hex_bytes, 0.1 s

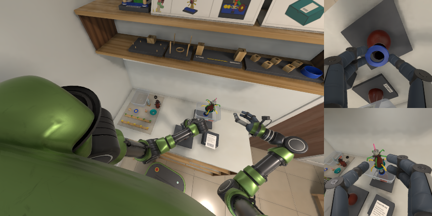R 466 565 323, -19 34 92, 98 12 16, 32, tips 0 -25 145, 12 24 147, -12 24 147. L 192 842 328, -1 100 -2, -60 1 80, 38, tips 0 28 145, 12 -27 147, -12 -27 147. Base. Camera 975, 0 83 55, 100 0 0

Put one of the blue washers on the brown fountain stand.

800800800800800800BD880080080080080080080080080080B80A802800800800D0F800800800800800800800800800800800800
